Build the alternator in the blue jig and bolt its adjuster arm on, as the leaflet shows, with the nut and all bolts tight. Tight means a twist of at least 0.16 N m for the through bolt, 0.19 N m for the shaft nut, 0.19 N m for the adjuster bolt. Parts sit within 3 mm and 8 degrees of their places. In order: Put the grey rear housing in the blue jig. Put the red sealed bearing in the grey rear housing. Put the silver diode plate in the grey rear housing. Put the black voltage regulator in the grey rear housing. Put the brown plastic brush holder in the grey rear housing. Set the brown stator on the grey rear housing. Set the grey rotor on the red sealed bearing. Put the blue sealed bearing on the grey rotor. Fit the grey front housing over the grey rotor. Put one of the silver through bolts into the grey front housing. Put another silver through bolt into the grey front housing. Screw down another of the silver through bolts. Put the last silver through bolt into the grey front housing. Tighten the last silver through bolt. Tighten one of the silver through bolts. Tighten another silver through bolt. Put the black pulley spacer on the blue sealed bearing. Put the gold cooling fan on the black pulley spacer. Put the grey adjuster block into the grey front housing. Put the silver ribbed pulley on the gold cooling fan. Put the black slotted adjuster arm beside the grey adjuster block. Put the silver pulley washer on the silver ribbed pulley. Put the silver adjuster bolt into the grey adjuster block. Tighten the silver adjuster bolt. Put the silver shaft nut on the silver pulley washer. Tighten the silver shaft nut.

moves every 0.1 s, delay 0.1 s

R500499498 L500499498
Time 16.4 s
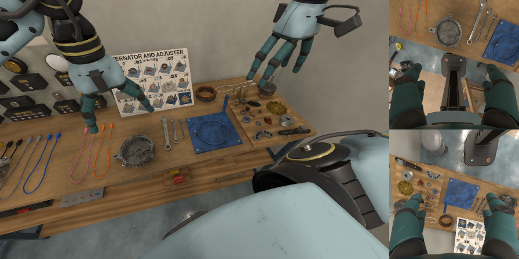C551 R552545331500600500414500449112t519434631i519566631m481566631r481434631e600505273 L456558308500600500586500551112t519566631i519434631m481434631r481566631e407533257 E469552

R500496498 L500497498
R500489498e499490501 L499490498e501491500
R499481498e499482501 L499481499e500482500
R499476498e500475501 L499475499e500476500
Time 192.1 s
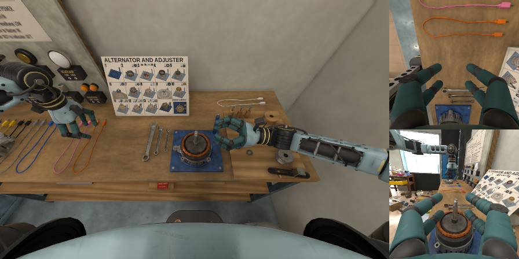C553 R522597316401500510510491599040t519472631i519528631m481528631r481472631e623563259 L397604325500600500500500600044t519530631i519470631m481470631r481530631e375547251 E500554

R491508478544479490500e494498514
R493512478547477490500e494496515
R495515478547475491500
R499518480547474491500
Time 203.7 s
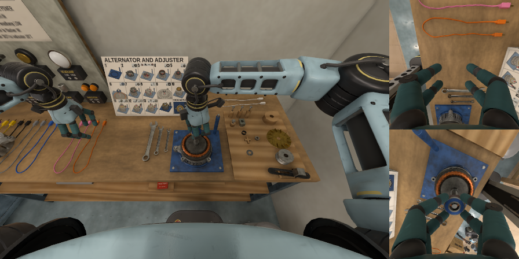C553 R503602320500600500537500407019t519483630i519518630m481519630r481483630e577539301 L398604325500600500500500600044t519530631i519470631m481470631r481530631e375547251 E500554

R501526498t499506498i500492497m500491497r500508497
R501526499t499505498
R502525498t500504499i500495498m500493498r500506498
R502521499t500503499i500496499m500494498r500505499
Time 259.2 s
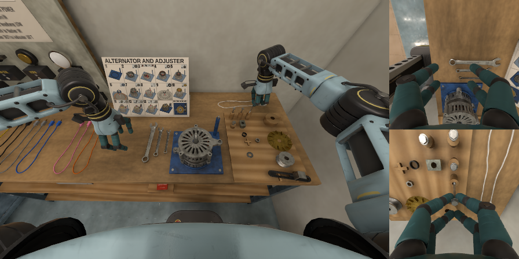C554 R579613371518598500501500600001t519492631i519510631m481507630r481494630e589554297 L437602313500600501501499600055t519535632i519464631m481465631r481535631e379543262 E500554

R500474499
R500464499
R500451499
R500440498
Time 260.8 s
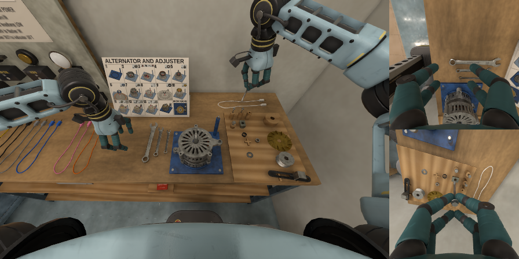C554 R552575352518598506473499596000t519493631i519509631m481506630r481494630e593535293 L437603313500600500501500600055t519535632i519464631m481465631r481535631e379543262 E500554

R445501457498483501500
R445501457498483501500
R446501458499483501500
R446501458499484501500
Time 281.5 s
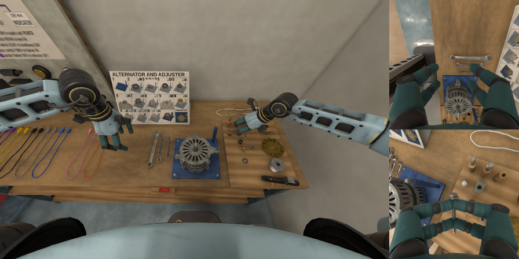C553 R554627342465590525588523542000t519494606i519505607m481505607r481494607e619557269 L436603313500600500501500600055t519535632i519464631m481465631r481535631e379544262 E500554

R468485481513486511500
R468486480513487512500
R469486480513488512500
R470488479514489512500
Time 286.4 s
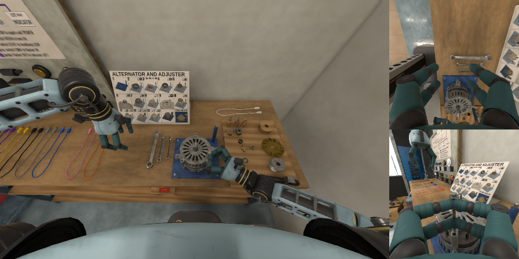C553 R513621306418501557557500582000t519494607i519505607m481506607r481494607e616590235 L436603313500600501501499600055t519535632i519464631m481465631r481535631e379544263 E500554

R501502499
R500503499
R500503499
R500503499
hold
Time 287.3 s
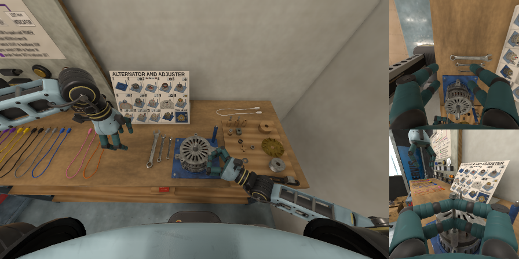C553 R513623306418501557557500582000t519494607i519505607m481506607r481494607e615590235 L436603313500600501501499600055t519535632i519464631m481465631r481535631e379544263 E500554

R501507499i500484483m500483482
R500506499
R500504499
hold
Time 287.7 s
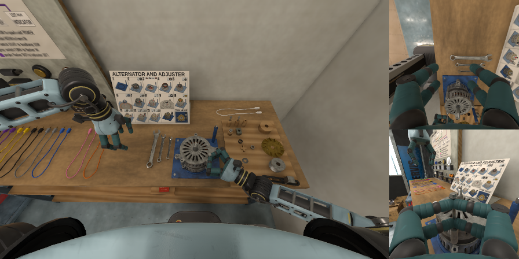C553 R513625306418501557557500582000t519494607i519505607m481506607r481494607e615591235 L436603313500600501501499600055t519535632i519464631m481465631r481535631e379544263 E500554

hold
hold
hold
Rt500506496i500491492m500490492r500510491
Rt500500499i500500499m500500501r500501500
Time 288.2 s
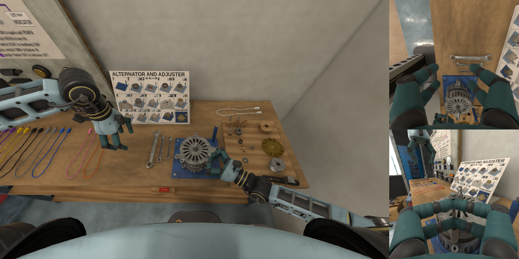C553 R513626306418501557557500582000t519494607i519505607m481506607r481494607e615591236 L436603313500600501501499600055t519535632i519464631m481465631r481535631e379544263 E500554

Rt500498500i500502500m500502500r500498500
Rt500495500i500504500m500504500r500496500
Rt500492501i500509501m500509500r500491500
Rt500493501m500509501r500492501
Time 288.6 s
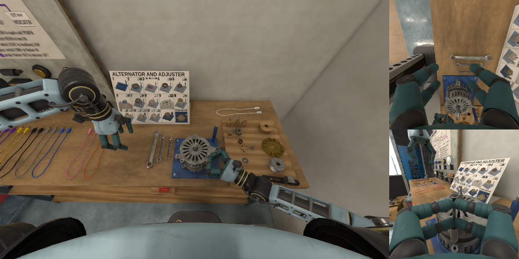C553 R513626306418501557557500582001t519491607i519508607m481508608r481492607e615591236 L436603313500600501501499600055t519535632i519464631m481465631r481535631e379544263 E500554

Rt500494501i500507501r500494501
Rt500497501r500497501
Ri500502501
hold
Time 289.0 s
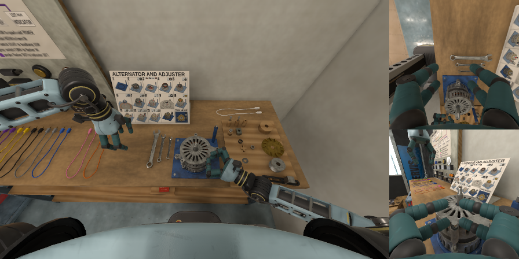C553 R513626306418501557557500582016t519484609i519516609m481516609r481485609e615591236 L436603313500600501501499600055t519535632i519464631m481465631r481535631e379544263 E500554

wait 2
R501500499
R503499497
R505498495
R508497493
R510497492
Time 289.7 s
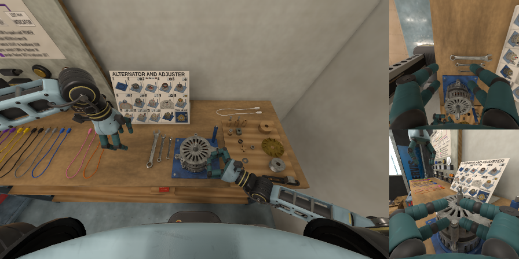C553 R514626305418501557557500582016t519484609i519516609m481516609r481485609e615590235 L436603313500600501501499600055t519535632i519464631m481465631r481535631e379544263 E500554

R510496493
R509494494
R508490494
R506488494
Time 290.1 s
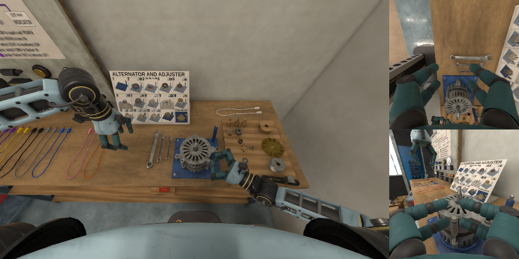C553 R518624303418501557557500582016t519484609i519516609m481516609r481485609e618586234 L436603313500600501501499600055t519535632i519464631m481465631r481535631e379544263 E500554

R505487495
R503491497
hold
hold
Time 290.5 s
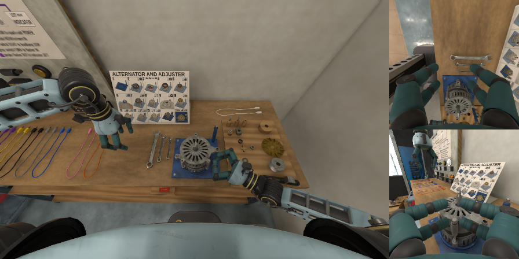C553 R519621302418501557557500582016t519484609i519516609m481516609r481485609e620583233 L436603313500600501501499600055t519535632i519464631m481465631r481535631e379544263 E500554

hold
Rt500500501m500500501r500499501
Rt500495508i500506507m500506508r500494508
Rt500480518i500521518m500521519r500479519
Rt500463521i500539522m500539522r500461522
Rt500458514i500540516m500540516r500459516
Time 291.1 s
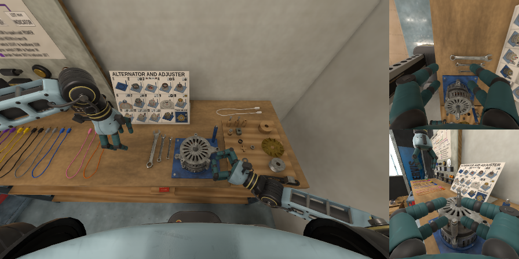C553 R519621302418501557557500582027t519478617i519521616m481522616r481479616e620583233 L436603313500600501501499600055t519535632i519464631m481465631r481535631e379544263 E500554

Rt500471506i500534506m500533506r500466506
Rt500485500i500519500m500519500
Rt500494499
hold
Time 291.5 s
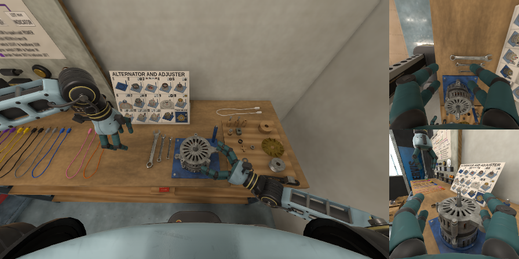C553 R519621302418501557557500582110t519437632i519563631m481563632r481437632e620583233 L436603313500600501501499600055t519535632i519464631m481465631r481535631e379544263 E500554

R500499499t500504500i500494500m500494500r500506500
R499498501499498498500t500512500i500487500m500488500r500512500
R497496505497497496500t500512500m500488500
R494492512494494491500t500511500i500489500m500489500r500510500
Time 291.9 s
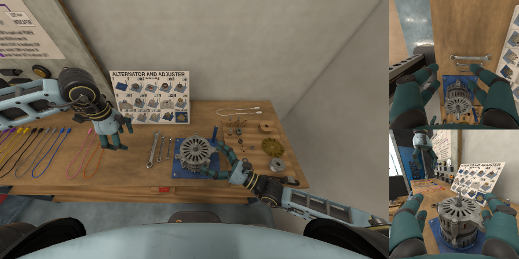C553 R519620302418502557557500582105t519439632i519561631m481561632r481439632e620583234 L436603313500600501501499600055t519535632i519464631m481465631r481535631e379544263 E500554

R492488517492492487500t500511500i500489500m500489500r500511500
R494487519492492485500t500511500i500488500m500489500r500511500
R496488518492493486500t500511500i500488500m500489500r500511500
R499489516493494487500t500511500i500489500m500489500r500510500
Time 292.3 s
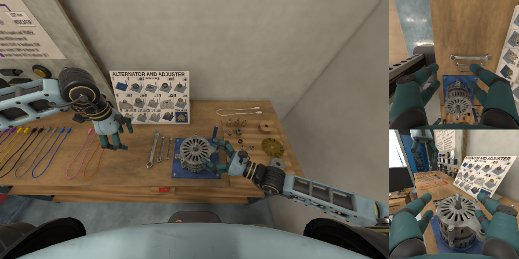C553 R516618307414516549550500587077t519454631i519547631m481548631r481452632e622579241 L436603313500600501501499600055t519535632i519464631m481465631r481535631e379544263 E500554

R499490514493495488500t500511500i500488500m500489500r500511500
R501490514493496488500t500511500i500488500m500489500r500511500
R503490514493497488500t500512500i500488500m500488500r500511500
R504490515493497488500t500512500i500488500m500488500r500512500
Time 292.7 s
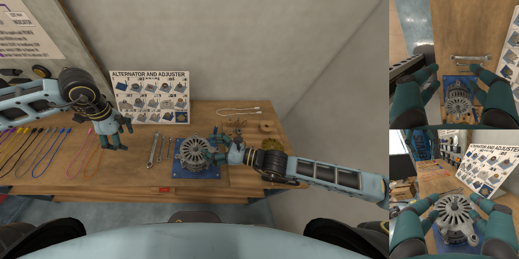C553 R515615312415531542545501590051t519467631i519534631m481536632r481464632e623570252 L436603313500600501501499600055t519535632i519464631m481465631r481535631e379544263 E500554

R504491515493497488500t500511500i500488500m500487500r500513500
R505491516493497487500t500506500i500494500m500494500r500512500
R508491517493498486500t500504500i500494500m500494500r500507500e482436536
R513491519492499484500t500503499i500496499m500496499r500504499e480436528
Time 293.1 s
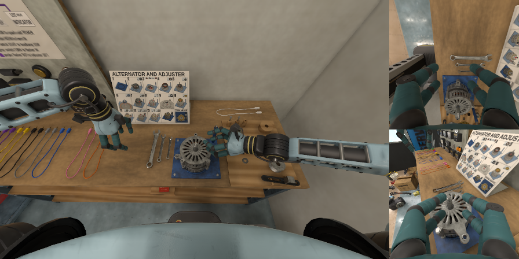C553 R516612317418545536542504591025t519480631i519522631m481523632r481477632e622554264 L436603313500600501501499600055t519535632i519464631m481465631r481535631e379544263 E500554

R515491520492500483500t500501500i500498500e483451519
R517490521490500481500i500499500e488470511
R520488523488500479500m500499500e490483509
R525487525486501476500e491490510
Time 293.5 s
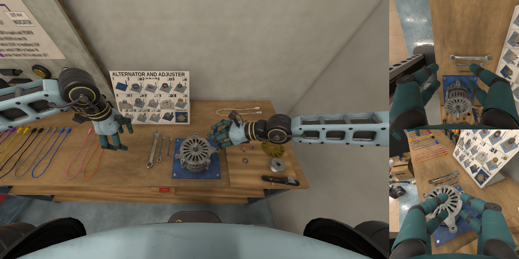C553 R521610323428562530542505591021t519482631i519519631m481519631r481481631e617538271 L437603313500600501501499600055t519535632i519464631m481465631r481535631e379544262 E500554

R530488525485503474500e489492513
R533489523485505473500e486492516
R535491520486508472500e484490517
R537491516486509472500e482486517
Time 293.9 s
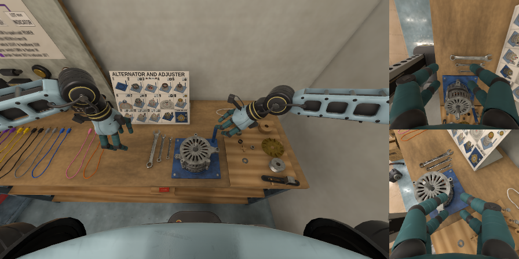C553 R531607331449584519546508589021t519481631i519519631m481519631r481481631e614535274 L436603313500600501501499600055t519535632i519464631m481465631r481535631e379544262 E500554

R538491511487510472500e479482517
R537490507487510474500e479481515
R535490502489510476500e483488513
R529491500491509479500e487493510
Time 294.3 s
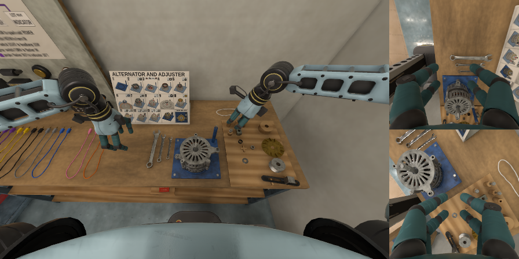C553 R544605335478597508557506582021t519481631i519519631m481519631r481481631e608530279 L437603313500600501501499600055t519535632i519464631m481465631r481535631e379544262 E500554

R522492498494507484500
R514494498496505489500
hold
hold
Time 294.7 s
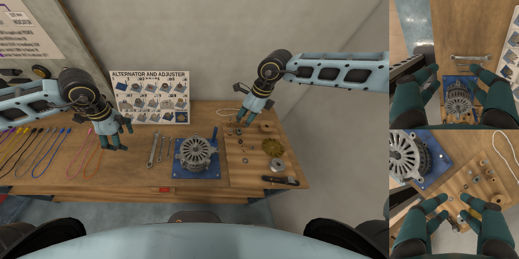C553 R552602335497600501564502577021t519481631i519519631m481519631r481481631e605527281 L436603313500600501501499600055t519535632i519464631m481465631r481535631e379544262 E500554

hold
hold
hold
R501500498
R501504498e500505501 L500504499e501502501
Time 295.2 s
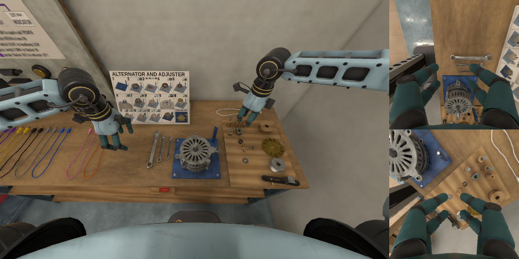C553 R553602335500600500565500576021t519481631i519519631m481519631r481481631e605527282 L436603313500600501501499600055t519535632i519464631m481465631r481535631e379544262 E500554

R500511498e500513501 L500511499e501510501
R500521499e499521502 L501520499e501519501
R500529499e499527502 L501528499e501525502
R501531499e499529502 L501531499e501528501
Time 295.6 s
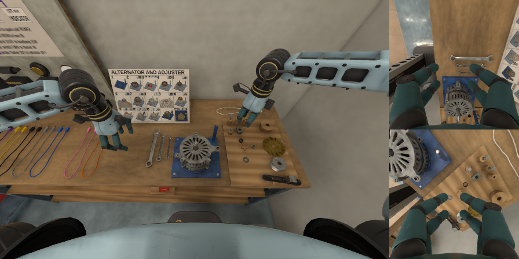C553 R553603335500600500565500576021t519481631i519519631m481519631r481481631e605526282 L437603313500600501501499600055t519535632i519464631m481465631r481535631e379542262 E500554

R501530499e499529501 L500530499e500528501
R500529499e499529501 L500529498e500529501
R500526499e499528501 L500526498e500528501
R500519499e499524500 L500519499e500524501
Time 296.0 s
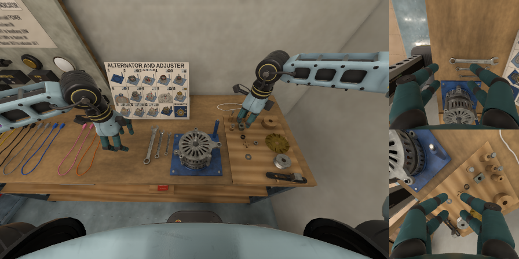C553 R553604335500600500565500576021t519481631i519519631m481519631r481481631e605527282 L437604313500600500501500600055t519535632i519464631m481465631r481535631e379542262 E500554

hold
hold
hold
hold
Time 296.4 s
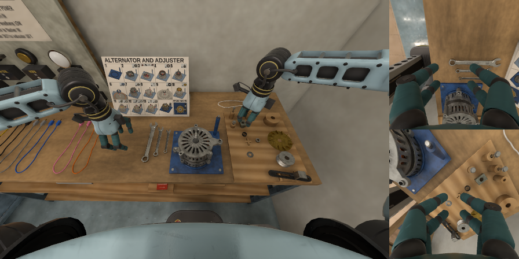C554 R553602335499600500565500576021t519481631i519519631m481519631r481481631e605527282 L436602313500600501501499600055t519535632i519464631m481465631r481535631e379543262 E500554

R501502505499502499500
R501505515498505498500
R501509532497510496500
R501513548495514495500
R502516562494518493500 L500500499
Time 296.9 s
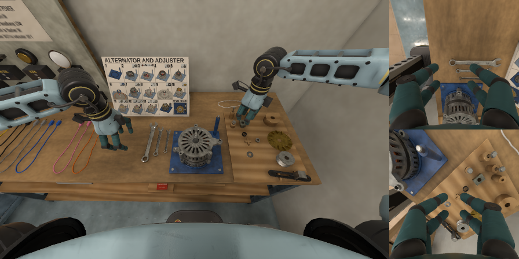C553 R553604340501600497569501573021t519481631i519519631m481519631r481481631e601528285 L436603313500600501501499600055t519535632i519464631m481465631r481535631e379543263 E500554

R502518568493520493500
R501517560494518494500
R500516546496515495500
R500515527
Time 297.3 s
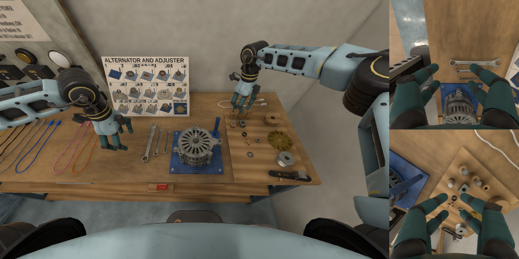C554 R555609360507599487582501557021t519481631i519519631m481519631r481481631e581537298 L437603313500600501501499600055t519535632i519464631m481465631r481535631e379543262 E500554

R500513513500505498500
hold
R501505501
hold
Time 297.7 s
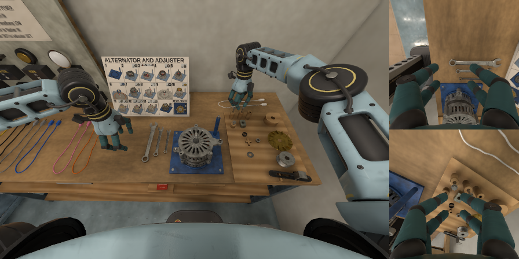C554 R555613367508598484587501549021t519481631i519519631m481519631r481481631e569546303 L437603313500600501501499600055t519535632i519464631m481465631r481535631e379543262 E500554

hold
hold
hold
R501502498
R501505498
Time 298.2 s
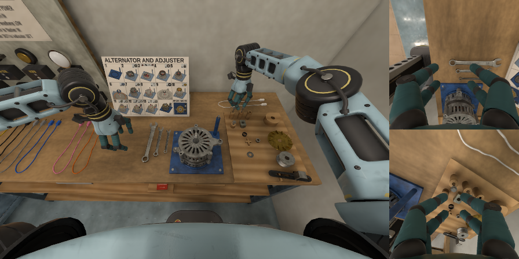C554 R554614368509598485587500549021t519481631i519519631m481519631r481481631e568546303 L437603313500600501501499600055t519535632i519464631m481465631r481535631e379543262 E500554

R500510498501499500500
R500513498
R500514498
R501514498
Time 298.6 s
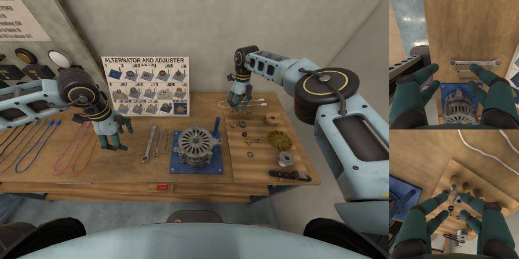C554 R554617368509598485587500550021t519481631i519519631m481519631r481481631e568548303 L437603313500600501501499600055t519535632i519464631m481465631r481535631e379543262 E500554

R501514498
R501515498
R500512498
R500509498
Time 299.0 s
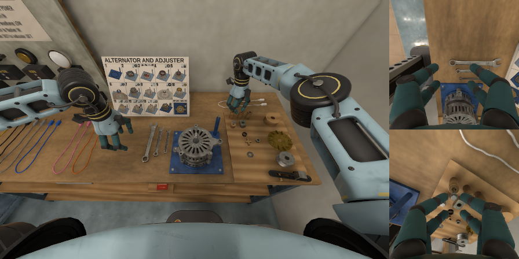C554 R554622368509598485587500550021t519481631i519519631m481519631r481481631e567551303 L437603313500600501501499600055t519535632i519464631m481465631r481535631e379543262 E500554

hold
hold
hold
hold
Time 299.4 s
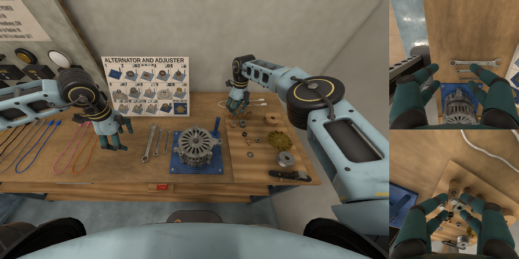C554 R554624368509599485587499550021t519481631i519519631m481519631r481481631e566552303 L437603313500600501501499600055t519535632i519464631m481465631r481535631e379543262 E500554

R501499497
hold
R502499497
hold
hold
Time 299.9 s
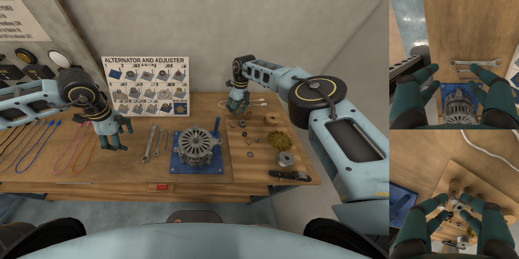C554 R555624368509599485587499550021t519481631i519519631m481519631r481481631e567552303 L437603313500600501501499600055t519535632i519464631m481465631r481535631e379543262 E500554

hold
Rt500506500i500495500m500495500r500504500
hold
Rt500506500i500494500m500495500r500504500
Rt500506500i500494500m500495500r500504500
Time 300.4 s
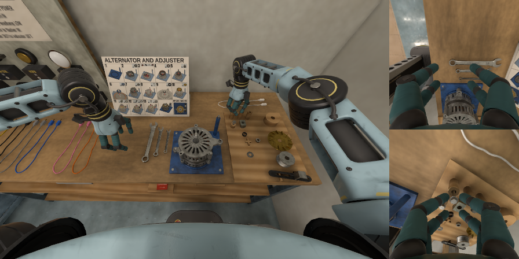C554 R555624368509599485587499550014t519485632i519516631m481516631r481484631e567552303 L437603313500600501501499600055t519535632i519464631m481465631r481535631e379543262 E500554

Rt500506500i500495500m500495500r500504500
Rt500506500i500494500m500495500r500504500
Rt500501499i500499499m500495500r500504500
Rt500500499m500495500r500504500
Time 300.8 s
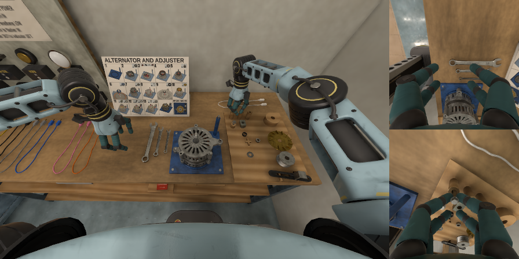C554 R555624368509599485587499550004t519491632i519511632m481511631r481488631e567552303 L437603313500600501501499600055t519535632i519464631m481465631r481535631e379543262 E500554

Rm500495500r500504500
Ri500499500r500504500
Rr500504500
Rt500501499i500498499m500498499r500501499
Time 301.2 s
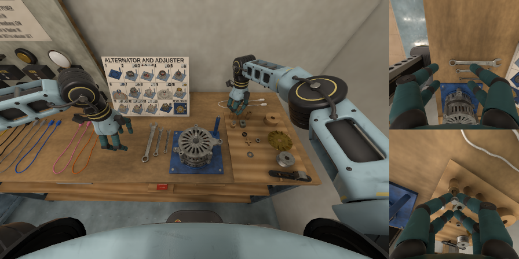C554 R555624368509599485587499550004t519491631i519511631m481506631r481492631e567552303 L437603313500600501501499600055t519535632i519464631m481465631r481535631e379543262 E500554

Rt500505498i500493497m500493496r500506497
Rt500506498i500491496m500491496r500507496
Ri500493497
Ri500493497
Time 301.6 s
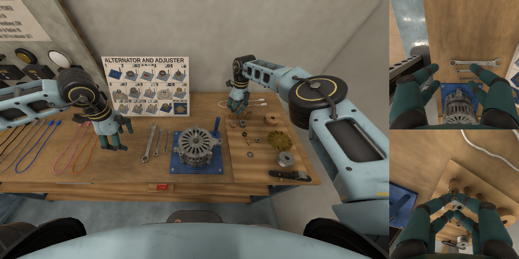C554 R555624368509599485587499550002t519492630i519510631m481505631r481492631e567552303 L437603313500600501501499600055t519535632i519464631m481465631r481535631e379543262 E500554

Rt500504498
R500498497
R500497497
R501493498
R501488498
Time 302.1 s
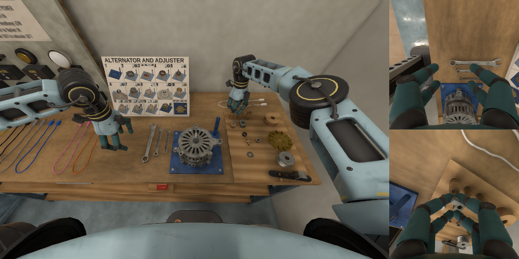C554 R554624367509599485587499550001t519492630i519510631m481504631r481492630e568551303 L437603313500600501501499600055t519535632i519464631m481465631r481535631e379543262 E500554

R501484498
R501482497
R501483497
R501487498
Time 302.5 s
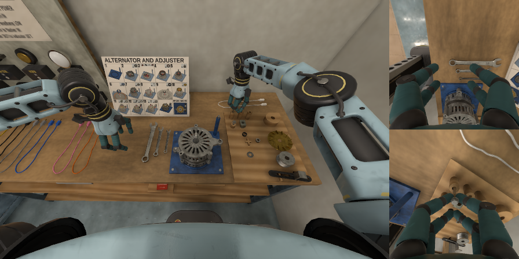C554 R554620367509599486586499550001t519492630i519510630m481504631r481492630e569549303 L437603313500600501501499600055t519535632i519464631m481465631r481535631e379543262 E500554

R501491498
hold
R501498498
hold
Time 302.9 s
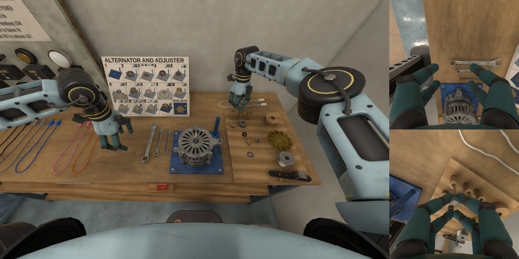C554 R554616367509599486587499550001t519492630i519510630m481504631r481492630e570547302 L437603313500600501501499600055t519535632i519464631m481465631r481535631e379543262 E500554

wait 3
R501497498
R501494498
R501488498
R501483498
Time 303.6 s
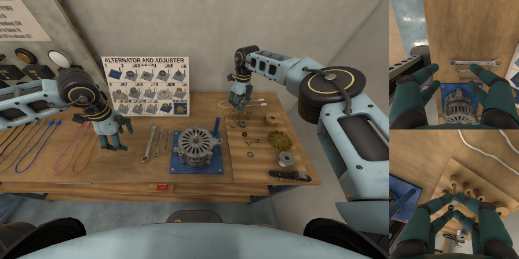C554 R555616367509599485587499550001t519492630i519510630m481504631r481492630e570546302 L437603313500600501501499600055t519535632i519464631m481465631r481535631e379543262 E500554

R501478498
R500475498
R500475498
R500475498
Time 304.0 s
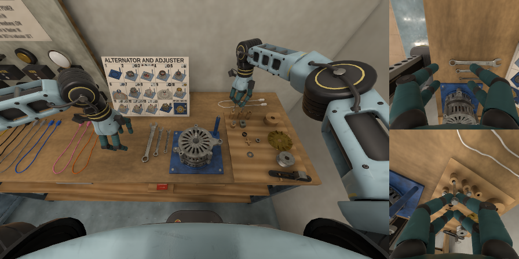C554 R555609367509599486587499550001t519492630i519510630m481504631r481492630e571543302 L437603313500600501501499600055t519535632i519464631m481465631r481535631e379543262 E500554

R501478498
R501479497
R501474498
R501466497
